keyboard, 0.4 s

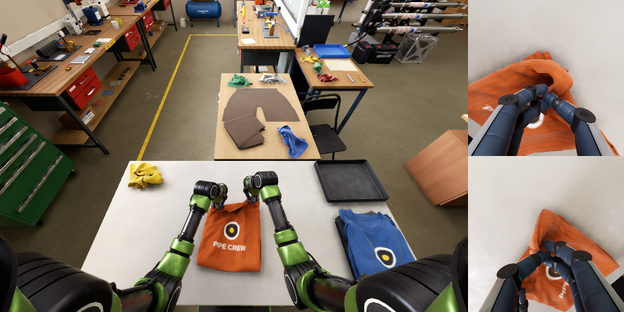R 81 848 385, -1 99 -16, 61 -12 -78, 0, tips 0 -1 144, 12 4 147, -12 -2 144. L -68 872 366, 0 99 -11, 62 8 78, 0, tips 0 3 145, 12 -6 147, -12 4 145. Base. Head 0 52. Camera 954, 0 79 62, 100 0 0

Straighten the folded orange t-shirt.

R> f13 w20 k11 e2 L> a2 w20 k12 q2
